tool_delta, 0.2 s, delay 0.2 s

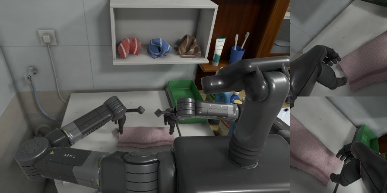R 135 706 752, 0 100 0, -19 0 98, 48, tips 15 15 124, 21 79 125, 4 79 125, -12 78 122, -28 82 109. L -88 708 749, 0 100 0, 5 0 -100, 48, tips 15 -16 124, 21 -79 125, 4 -78 125, -13 -78 122, -28 -82 109. Base. Camera 786, 2 58 82, 100 -3 0

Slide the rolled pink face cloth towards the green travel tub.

R499513508500500503531t500484500i500515500m500515500r500517500l501514498 L500488507500500500532t500516500i500485500m500484500r500484499l500486498 B500500500
